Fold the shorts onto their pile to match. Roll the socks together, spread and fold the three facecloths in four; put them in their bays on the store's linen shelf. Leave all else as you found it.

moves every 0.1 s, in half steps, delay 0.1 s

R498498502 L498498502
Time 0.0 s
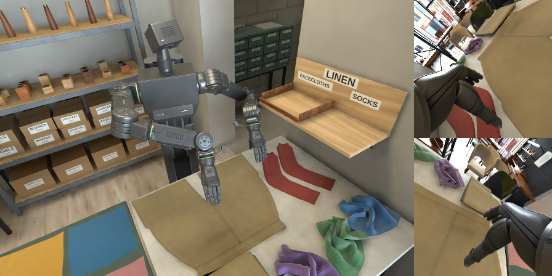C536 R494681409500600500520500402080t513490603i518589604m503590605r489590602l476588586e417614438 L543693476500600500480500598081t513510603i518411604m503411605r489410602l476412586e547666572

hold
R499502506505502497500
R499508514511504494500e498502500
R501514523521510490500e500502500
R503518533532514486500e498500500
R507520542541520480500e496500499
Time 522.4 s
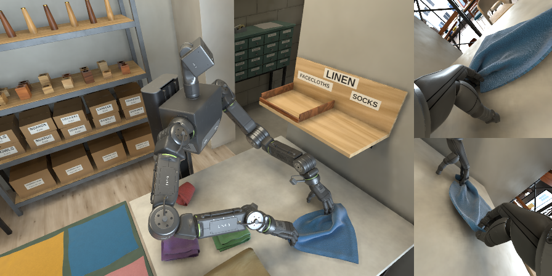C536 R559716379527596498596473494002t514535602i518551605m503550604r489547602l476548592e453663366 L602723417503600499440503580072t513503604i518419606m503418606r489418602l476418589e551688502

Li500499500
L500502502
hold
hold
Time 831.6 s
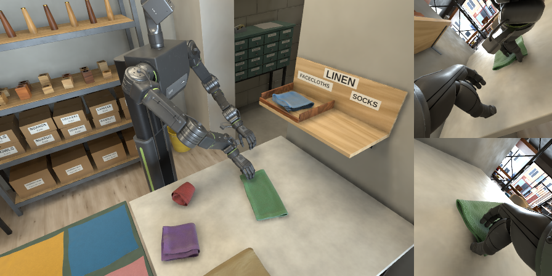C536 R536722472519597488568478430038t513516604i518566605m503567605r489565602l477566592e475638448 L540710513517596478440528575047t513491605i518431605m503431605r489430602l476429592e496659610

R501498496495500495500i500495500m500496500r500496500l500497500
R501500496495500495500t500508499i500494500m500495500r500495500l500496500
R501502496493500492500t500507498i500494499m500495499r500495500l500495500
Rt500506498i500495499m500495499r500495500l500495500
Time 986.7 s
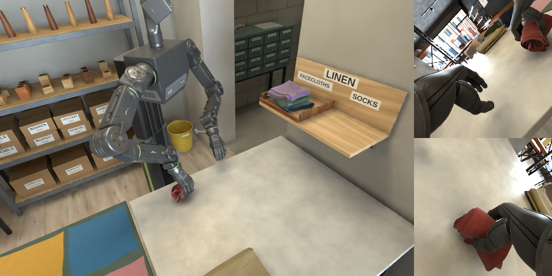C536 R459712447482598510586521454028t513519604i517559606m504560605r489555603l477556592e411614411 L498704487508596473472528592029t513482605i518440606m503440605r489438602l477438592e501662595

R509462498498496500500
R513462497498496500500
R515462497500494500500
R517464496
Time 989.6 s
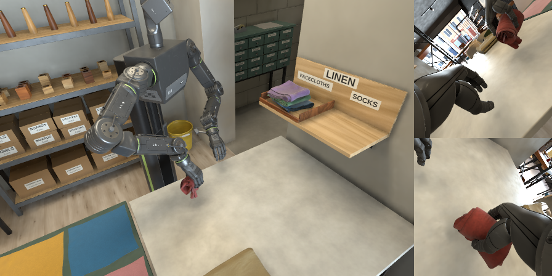C536 R473698443481598508591521464031t513517604i517561606m504561605r489562602l477563592e411608409 L498704487508596473472528592029t513482605i518440606m503440605r489438602l477438592e501662595

R545484489500490500500t500504500i500497499m500499500r500494500l500494500
R543484491500490500500t500508499i500495499
R536486494
R528488494498494500500t500506499m500499500r500498500l500498500
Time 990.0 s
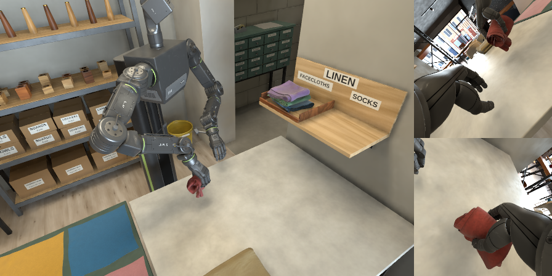C536 R480696441480598507593521469025t513522604i517558605m504560605r489557602l477558592e415607409 L498704487508596473472528592029t513482605i518440606m503440605r489438602l477438592e501662595

R517492498i500497500m500498500r500498500l500498500
Rt500502500i500498500
Rt499500500r501498500l500498500
Rr501498500
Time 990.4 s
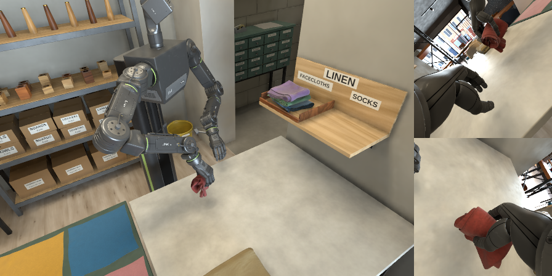C536 R483695440480598506593521470022t513523604i517557605m504559605r489555602l477556592e416607409 L498704487508596473472528592029t513482605i518440606m503440605r489438602l477438592e501662595

Ri500499500r500498500l500498500
Rt500500501
hold
Rr500499500
Rm500499500r500498500
Ri500498500l500499500
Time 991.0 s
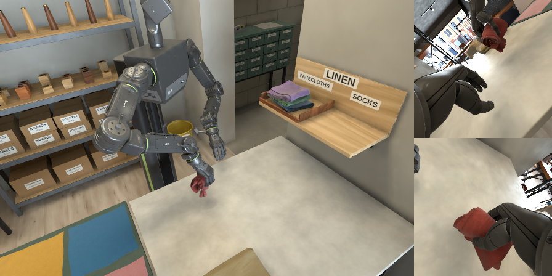C536 R483695440480598506593521470023t513521605i517557605m504558605r489553602l476554592e416607409 L498704487508596473472528592029t513482605i518440606m503440605r489438602l477438592e501662595

hold
hold
Rm500499500r500499500l501499500
Rt500502499
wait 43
B504503502
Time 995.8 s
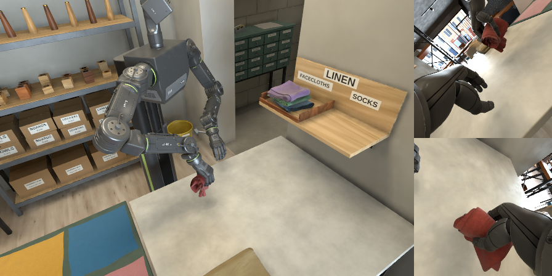C536 R483695440480598506593521470022t513522604i517556605m504557605r489552602l477553592e416607409 L498704487508596473472528592029t513482605i518440606m503440605r489438602l477438592e501662595

B514509507
B527517514
B539525520
B547530525
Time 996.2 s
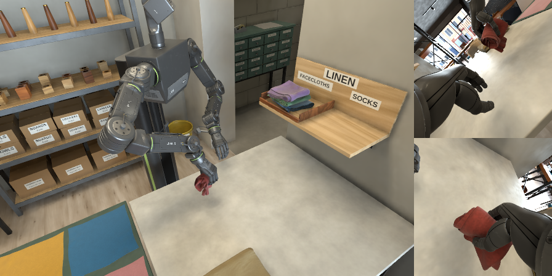C536 R493695443481598505594520473022t513522604i517556605m504557605r489552602l477553592e433607410 L506703490509596474470528591029t513482605i518440606m503440605r489438602l477438592e510662599

B551533527
B551534527
B548532525
B541527522
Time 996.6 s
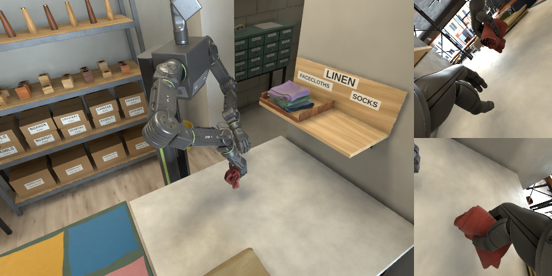C536 R523695450479598504596521479022t513522604i517556605m504557605r489552602l477553592e459607413 L533704499510596474464528589029t513482605i518440606m503440605r489438602l477438592e525662606

B531520517
B519512510
hold
hold
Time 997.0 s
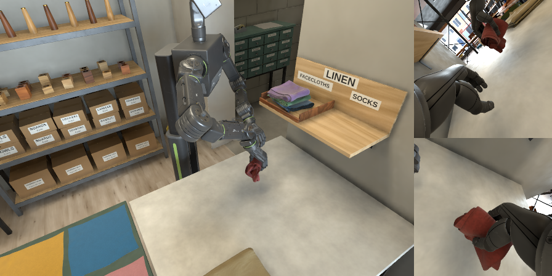C536 R544695458479598502596521484022t513522604i517556605m504557605r489552602l477553592e481607417 L552704507511596475459528587029t513482605i518440606m503440605r489438602l477438592e538662613

hold
hold
hold
hold
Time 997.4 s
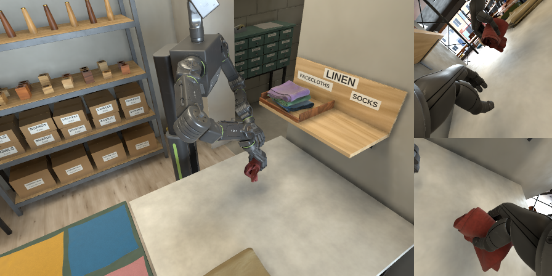C536 R542695457480598503597521484022t513522604i517556605m504557605r489552602l477553592e481607417 L550704506512596475460528587029t513482605i518440606m503440605r489438602l477438592e538662613

hold
hold
hold
hold
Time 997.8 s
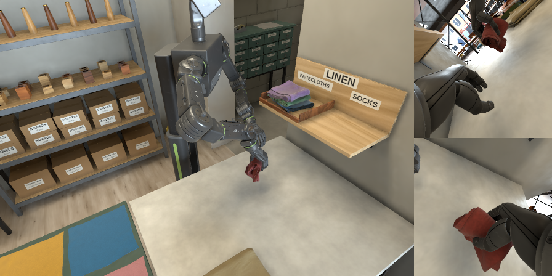C536 R543695458479598503597521484022t513522604i517556605m504557605r489552602l477553592e481607417 L551704506512596475460528587029t513482605i518440606m503440605r489438602l477438592e538662613

hold
hold
hold
hold
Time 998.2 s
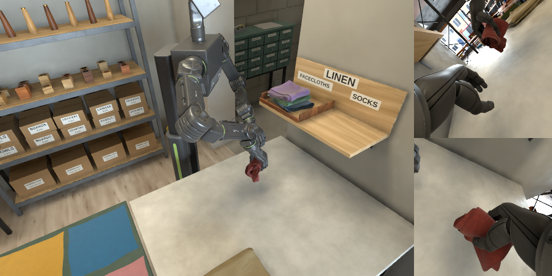C536 R543695458479598503597521484022t513522604i517556605m504557605r489552602l477553592e481607417 L551704506512596475460528587029t513482605i518440606m503440605r489438602l477438592e538662613

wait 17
R503484497
R509468488500498500500
R517448479500496500500
R522434474500494500500
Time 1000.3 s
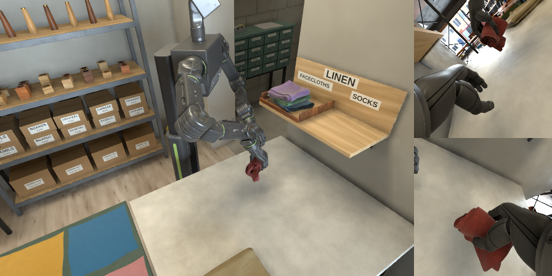C536 R543693457479598503597521484022t513522604i517556605m504557605r489552602l477553592e481606417 L551704506512596475460528587029t513482605i518440606m503440605r489438602l477438592e538662613

R526424473500494500500
R528420473500494500500
R528420473500494500500
R530420476500494500500
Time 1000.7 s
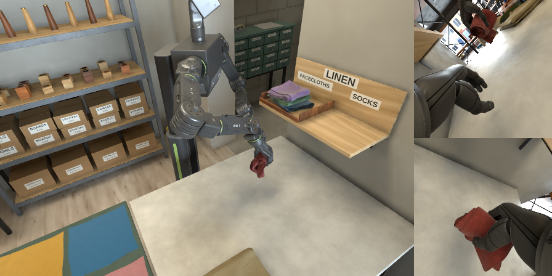C536 R548681452479598502597521488022t513522604i517556605m504557605r489551602l477553592e476601416 L551704506512596475460528587029t513482605i518440606m503440605r489438602l477438592e538662613

R530420476500494500500
R531420480500494500500
R532420483500494498500
R532420483
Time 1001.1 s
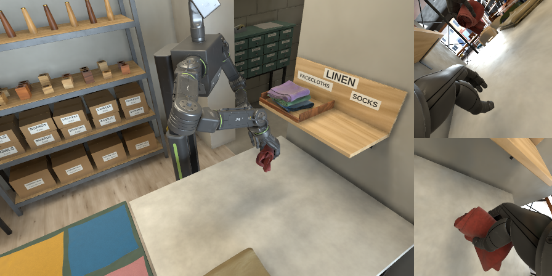C536 R553669448479598502597521491022t513522604i517556605m504557605r489551602l477553592e475598416 L551704506512596475460528587029t513482605i518440606m503440605r489438602l477438592e538662613

R532416485500496498500
R532410485500496498500
R532408486e515474499 Le500500502
R534406487500496498500e516474500
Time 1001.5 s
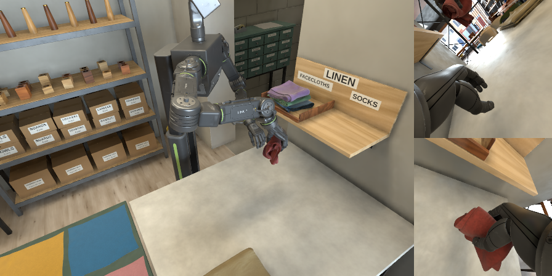C536 R558655445480598501598520493022t513522604i517556605m504557605r489551602l477552592e476595416 L551704506512596475460528587029t513482605i518440606m503440605r489438602l477438592e538662613

R536408487e522474501
R537410490498496498500e526476502
R539416492498496498500e530474503
R542422497
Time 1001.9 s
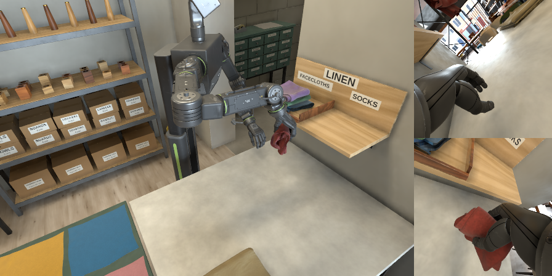C536 R563643442481598501598519495022t513522604i517556605m504557605r489551602l477552592e479592416 L551704506512596475460528587029t513482605i518440606m503440605r489438602l477438592e538662613

R543432501498496498500
R546442506
R551454511500496498500
R560462515
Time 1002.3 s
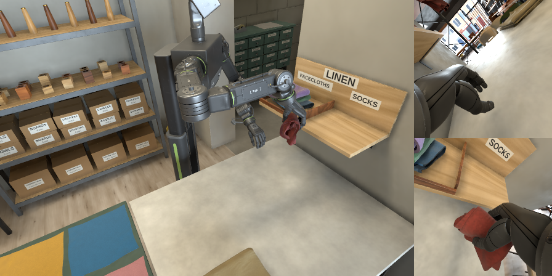C536 R571630442482598500598518497022t513522604i517556605m504557605r489551602l477552592e487587417 L551704506512596475460528587029t513482605i518440606m503440605r489438602l477438592e538662613

R569470519500496498500
R579474523
R584476527498496500500
R588480529
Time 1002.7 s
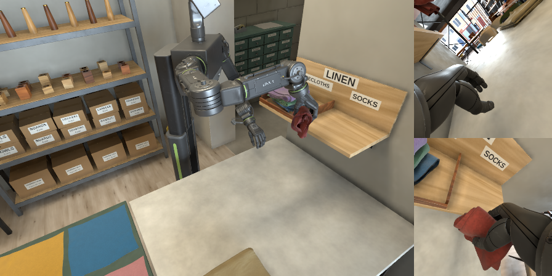C536 R581626444482598501598518499022t513522604i517556605m504557605r489551602l477552592e495585419 L551704506512596475460528587029t513482605i518440606m503440605r489438602l477438592e538662613

R586488529e584484537
R584496529500498498500e578490538
R578510525e573496539
R574522525
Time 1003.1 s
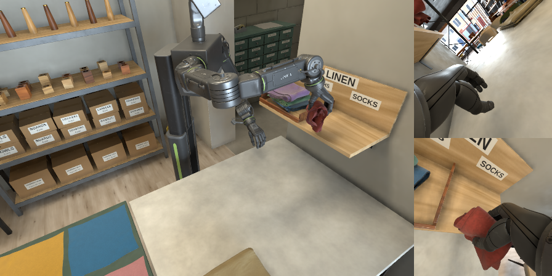C536 R595624448482598500598518500022t513522604i517556605m504557605r489551602l477553592e509583424 L551704506512596475459528587029t513482605i518440606m503440605r489438602l477438592e538662613

R561530522
R548528517
R526518512
hold
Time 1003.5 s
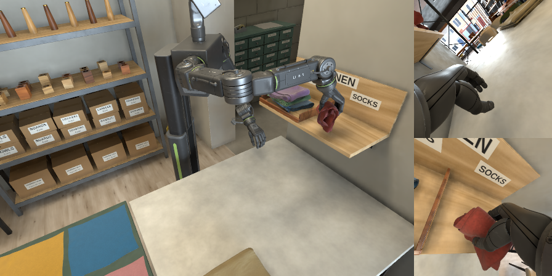C536 R607628452482598500598518501022t513522604i517556605m504557605r489551602l477552592e520584431 L551704506512596475459528587029t513482605i518440606m503440605r489438602l477438592e538662613

hold
hold
hold
hold
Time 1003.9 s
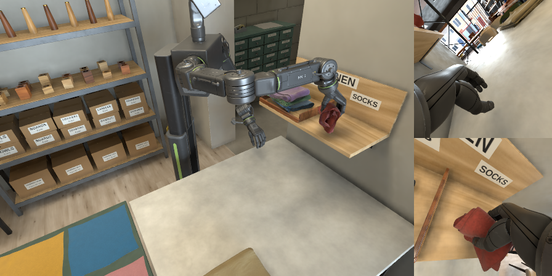C536 R608629452483598500598517501022t513522604i517556605m504557605r489551602l477552592e520584431 L551704506512596475460528587029t513482605i518440606m503440605r489438602l477438592e538662613

hold
hold
R498498502
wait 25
R502502502
R503508503
R507514504500498500500
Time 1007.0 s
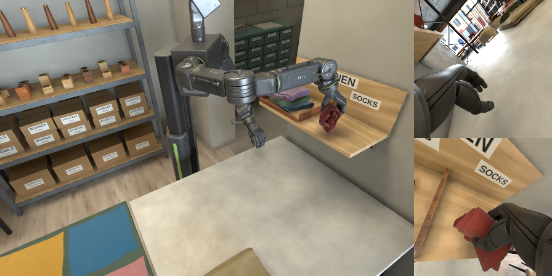C536 R608629452483598500598517501022t513522604i517556605m504557605r489551602l477552592e521585431 L551704506512596475460528587029t513482605i518440606m503440605r489438602l477438592e538662613

R509518504
R511520506
R513520507498498500500
R513518505
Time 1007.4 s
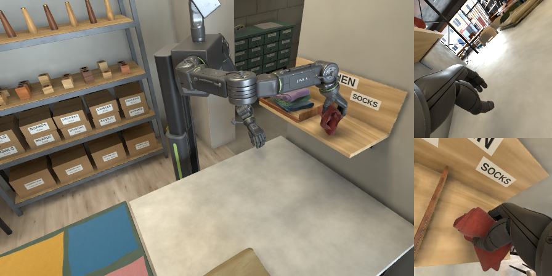C536 R610632452482598500598518501022t513522604i517556605m504557605r489551602l477552592e522586432 L551704506512596475460528587029t513482605i518440606m503440605r489438602l477438592e538662613

R515516505498498498500
R515516505
R515516505500498500500
R518514504
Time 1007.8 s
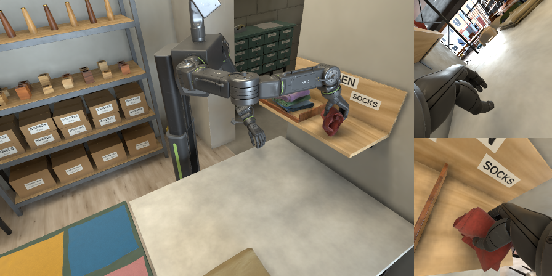C536 R613636453483599499598517502022t513522604i517556605m504557605r489551602l477552592e525588434 L551704506512596475460528587029t513482605i518440606m503440605r489438602l477438592e538662613

R520512504500498502500
R521512505
R521512505
R521512505500498500500
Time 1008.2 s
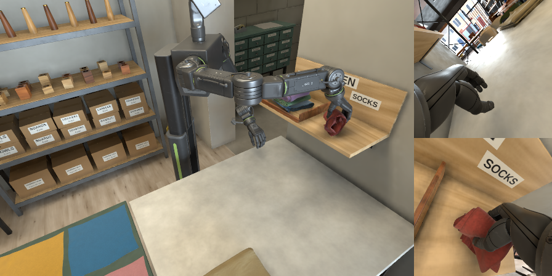C536 R617638453482598499598518503022t513522604i517556605m504557605r489551602l477552592e528589437 L551704506512596475460528587029t513482605i518440606m503440605r489438602l477438592e538662613

R522510503
R522508503500498502500
R522508503
R521508505
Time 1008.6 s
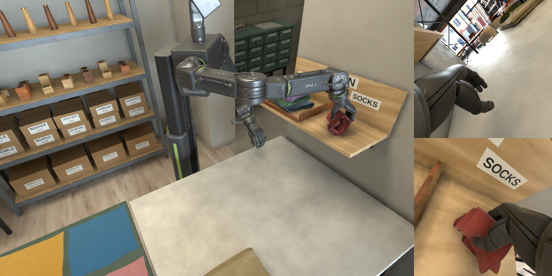C536 R620639453481598499598519504022t513522604i517556605m504557605r489551602l477552592e531590439 L551704506512596475460528587029t513482605i518440606m503440605r489438602l477438592e538662613

R521508505
R522506503500500500500
R522506503500500502500
R518504502
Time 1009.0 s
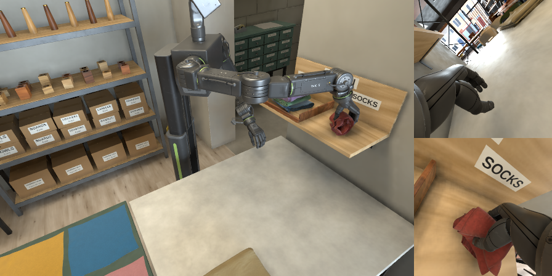C536 R624641454480598499598520504022t513522604i517556605m504557605r489551602l477552592e536592445 L551704506512596475460528587029t513482605i518440606m503440605r489438602l477438592e538662613

R513504505
hold
hold
hold
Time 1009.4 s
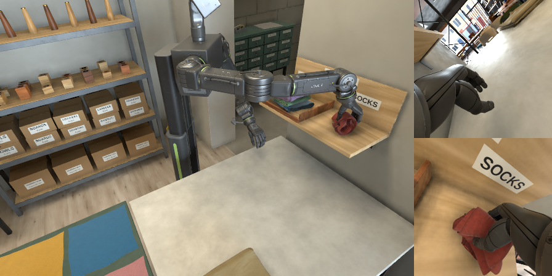C536 R626642454479598499598521504022t513521604i517556605m504557605r489551602l477552592e538592448 L551704506512596475460528587029t513482605i518440606m503440605r489438602l477438592e538662613

hold
hold
hold
R498500500
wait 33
Rt499501500l500501500
R495500503t499499500i500502500m500502500r500504500l499505500
Rt499496500i500505500m500504500r500509500l500508500
